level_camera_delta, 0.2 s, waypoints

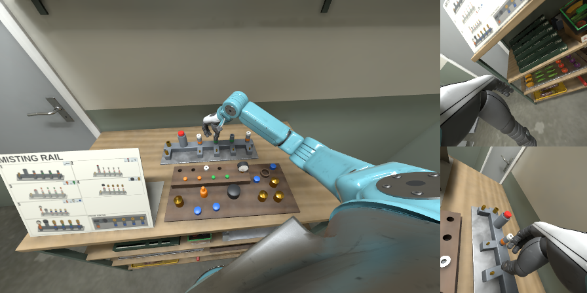R -36 442 500, 0 100 2, -73 -2 68, 28, tips 15 26 125, 24 68 126, 7 68 126. L -399 686 -188, 0 100 0, 50 0 -87, 96, tips 15 12 123, 21 -106 124, 4 -106 125. Base. Head -30 46. Camera 1440, 0 71 70, 100 0 0

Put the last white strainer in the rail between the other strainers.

R487514446498500500500t500500500i499500500m500500500
